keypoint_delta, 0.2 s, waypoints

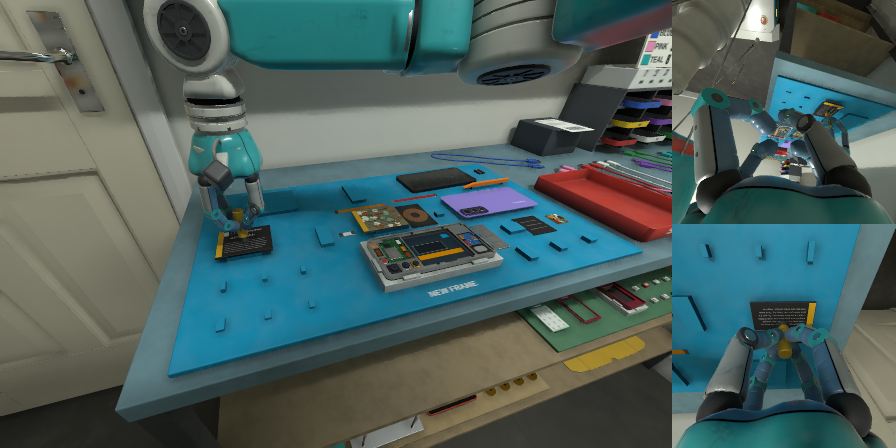R -136 206 303, -4 100 0, -88 -3 48, 7, tips 0 -10 122, 10 0 122, 0 11 123, -10 0 122. L -237 101 105, 40 91 12, -90 36 25, 6, tips 0 0 123, 19 0 91, 0 -19 91, -19 0 91. Base. Head -27 35. Camera 260, 0 57 82, 100 0 0

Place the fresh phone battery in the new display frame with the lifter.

R500491500493500503505500496t500522484i468499473m501469475r530499476 L500500500t500500501i500500500m500500501r500500500 E500500
